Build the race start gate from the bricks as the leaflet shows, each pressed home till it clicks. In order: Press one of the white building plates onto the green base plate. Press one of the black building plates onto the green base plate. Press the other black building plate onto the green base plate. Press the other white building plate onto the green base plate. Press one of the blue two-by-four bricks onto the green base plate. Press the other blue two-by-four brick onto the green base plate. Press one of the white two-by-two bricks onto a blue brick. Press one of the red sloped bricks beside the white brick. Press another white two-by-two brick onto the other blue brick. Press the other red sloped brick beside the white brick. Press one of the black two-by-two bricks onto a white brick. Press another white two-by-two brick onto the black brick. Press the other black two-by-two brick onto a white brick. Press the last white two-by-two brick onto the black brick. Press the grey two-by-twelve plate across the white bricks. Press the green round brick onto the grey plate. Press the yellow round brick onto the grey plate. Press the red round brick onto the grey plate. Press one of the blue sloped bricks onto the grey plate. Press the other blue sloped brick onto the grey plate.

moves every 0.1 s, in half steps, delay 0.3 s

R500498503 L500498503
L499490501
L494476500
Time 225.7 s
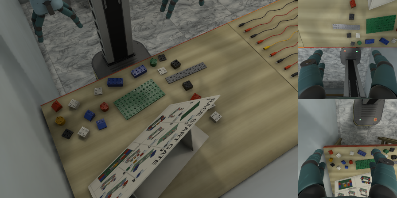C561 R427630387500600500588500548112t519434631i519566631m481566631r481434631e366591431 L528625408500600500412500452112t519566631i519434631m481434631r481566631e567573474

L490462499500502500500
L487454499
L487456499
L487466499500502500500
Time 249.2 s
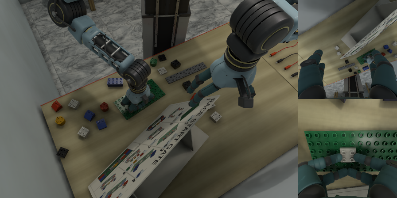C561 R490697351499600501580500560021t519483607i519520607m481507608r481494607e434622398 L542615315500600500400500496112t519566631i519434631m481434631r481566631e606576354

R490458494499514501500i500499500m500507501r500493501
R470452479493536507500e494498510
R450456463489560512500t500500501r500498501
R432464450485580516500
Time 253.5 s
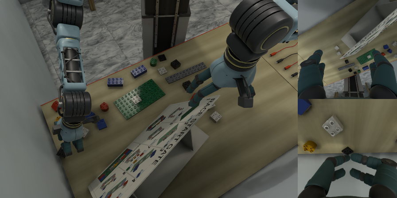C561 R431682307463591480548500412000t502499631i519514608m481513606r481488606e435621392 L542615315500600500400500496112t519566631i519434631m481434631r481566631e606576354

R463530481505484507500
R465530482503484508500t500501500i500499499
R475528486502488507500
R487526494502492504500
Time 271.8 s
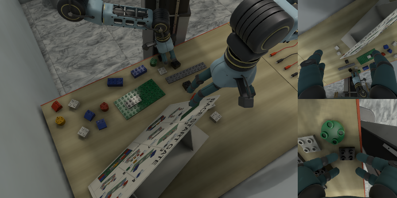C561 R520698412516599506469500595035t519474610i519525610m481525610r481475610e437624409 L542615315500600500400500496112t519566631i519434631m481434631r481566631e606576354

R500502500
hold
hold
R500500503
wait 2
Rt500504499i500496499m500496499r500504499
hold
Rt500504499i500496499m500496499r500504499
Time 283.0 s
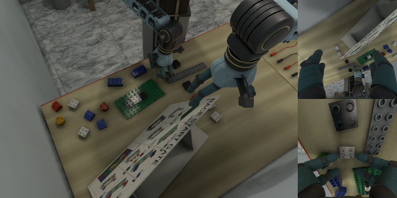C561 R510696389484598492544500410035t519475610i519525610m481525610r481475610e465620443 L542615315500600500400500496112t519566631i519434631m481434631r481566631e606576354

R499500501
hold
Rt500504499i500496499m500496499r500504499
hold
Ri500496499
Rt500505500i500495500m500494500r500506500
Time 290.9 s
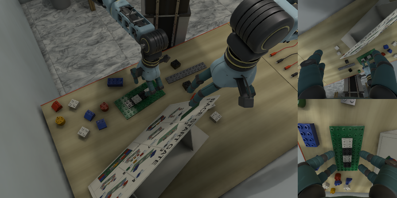C561 R497682362487599488561499420064t519459626i519539625m481539625r481461625e459625430 L542615315500600500400500496112t519566631i519434631m481434631r481566631e606576354

Rm500505500
hold
R498498511t500512500i500488500m500488500r500511500
R492498527501500499500i500488500m500488500
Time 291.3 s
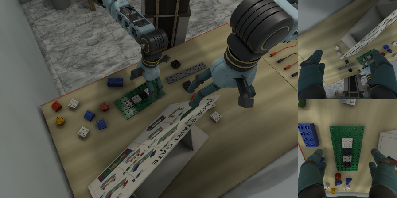C561 R497682362487599488561499420112t519434631i519564631m481565631r481436631e459625430 L542615315500600500400500496112t519566631i519434631m481434631r481566631e606576354

R485498553504502496500t500510499i500489499m500489499r500511499
R476500578507504493500t500510499i500490499m500490499r500510499
R475502592509504490500t500510500i500489500m500489500r500510500
R473506597512504487500t500503501i500495501m500495501r500504501
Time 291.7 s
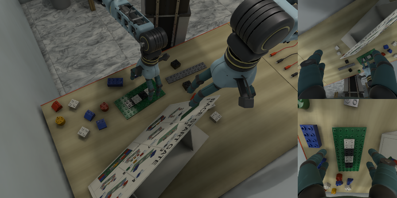C561 R496681365488599489561499420095t519445632i519556632m481556632r481444632e458625432 L542615315500600500400500496112t519566631i519434631m481434631r481566631e606576354

R476512588512506487500t500508500i500486500m500487500r500513500
R479518572511506488500t500502500i500498500m500498500r500502500
R485522551508504491500t500508500i500490500m500490500r500510500
R492522530t500499500i500503500m500502500r500498500
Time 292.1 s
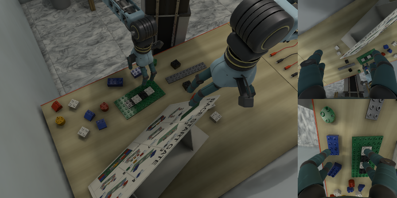C561 R492682381495600495558499419077t519453632i519546631m481546632r481453632e450619443 L542615315500600500400500496112t519566631i519434631m481434631r481566631e606576354

R495518514503500497500
Rr500496499
R500504503
hold
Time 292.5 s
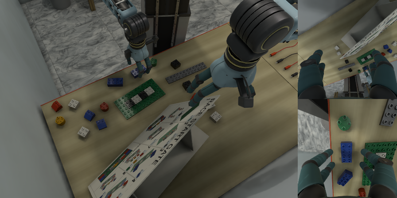C561 R489686390500600499556500417066t519458632i519540632m481540632r481459632e445613449 L542615315500600500400500496112t519566631i519434631m481434631r481566631e606576354

hold
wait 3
R501516501t500511499i500489499m500489499r500512500
R501528501
R501530501t500512500i500489500m500489500r500512500
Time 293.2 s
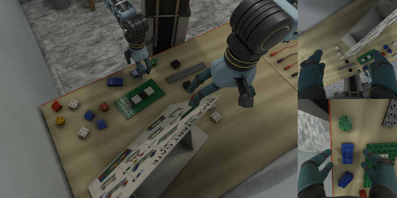C561 R489687390500600500557500418072t519456631i519544631m481543632r481456631e445613450 L542615315500600500400500496112t519566631i519434631m481434631r481566631e606576354

R501522501t500512500i500488500m500488500r500512500
Rt500512500i500488500m500488500r500512500
Rt500512500i500488500m500488500r500512500
R501500501500500500500t500507500i500491500
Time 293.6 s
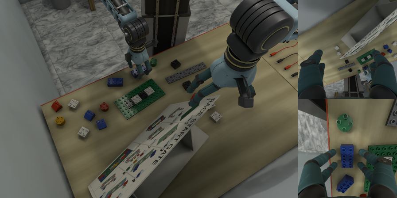C561 R490691390500600500557500418049t519468631i519533631m481533631r481467631e446614449 L542615315500600500400500496112t519566631i519434631m481434631r481566631e606576354

Rt500506498i500489497m500489497r500510497
Rt500515494i500475490m500475490r500524490
R499498501t500525488i500463479m500463479r500537480
R501486499500494500500t500525488i500462478m500462478r500537479
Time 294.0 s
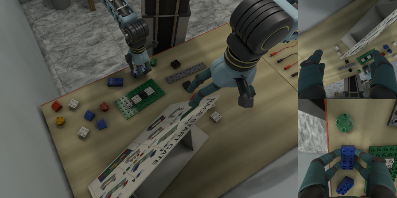C561 R490692390500600500557500418028t519479631i519523632m481522632r481478631e446614448 L542615315500600500400500496112t519566631i519434631m481434631r481566631e606576354

R504474496500484500500
R515470486500462500500
R524474476500438500500
R532482467500418500500
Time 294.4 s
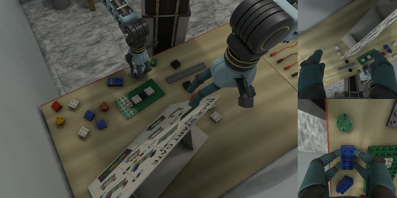C561 R490691389500600500558500419025t519480630i519521631m481521631r481479631e446614448 L542615315500600500400500496112t519566631i519434631m481434631r481566631e606576354

R534488461500408500500
R536490460500404500500
R537492461500404500500e495530418
R536494462500404500500e499526419
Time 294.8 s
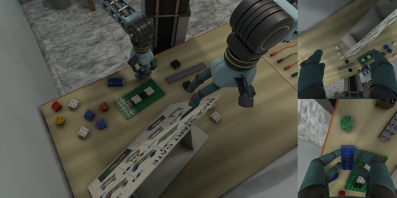C561 R494687385500600500585500447025t519480630i519521631m481521631r481480630e443618441 L542615315500600500400500496112t519566631i519434631m481434631r481566631e606576354

R536496462501406499500
R533498465501412499500
R529500467500420500500
R524504473499434499500
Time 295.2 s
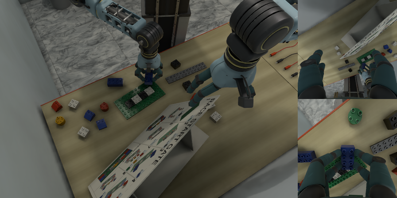C561 R501685377499600500600501505025t519480630i519521631m481521631r481480630e441623426 L542615315500600500400500496112t519566631i519434631m481434631r481566631e606576354

R519508479499448499500
R513514488501466499500
R508516494501482499500
R504512498500492500500
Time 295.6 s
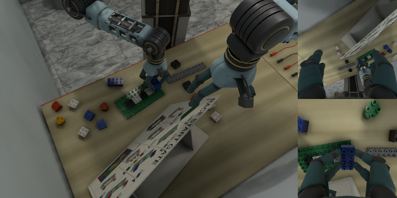C561 R506686371499600500587501550025t519480630i519521631m481521631r481480630e441626413 L542615315500600500400500496112t519566631i519434631m481434631r481566631e606576354

R501506501
hold
hold
hold
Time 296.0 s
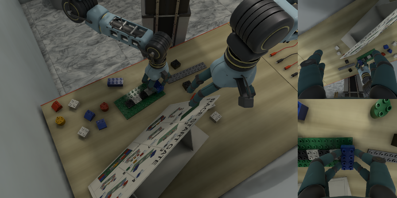C561 R507688370500600500580500560025t519480630i519521631m481521631r481480630e442626409 L542615315500600500400500496112t519566631i519434631m481434631r481566631e606576354

hold
hold
R497502503500498497500
R496504502501496496500
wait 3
